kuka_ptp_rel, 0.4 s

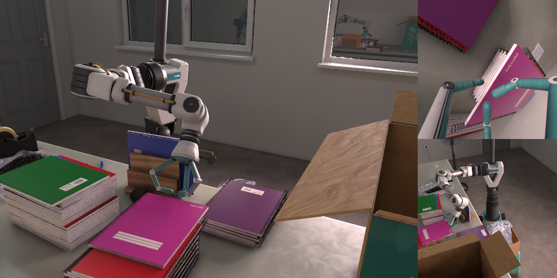R joints 122 58 -121 91 -114 86 -78, 634 -495 896, 22 -56 -80, 29 -75 60, 19, tips 0 -16 200, 14 8 146, -14 7 146. Torso joints 253. Base. Camera 1313 -1099 1464, -62 69 -36, 74 67 1

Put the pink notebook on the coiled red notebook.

PTP_REL {A1 1.41, A2 1.54, A3 3.09, A4 -4.20, A5 7.61, A6 1.35, A7 -7.06}
GRIP(19.2)
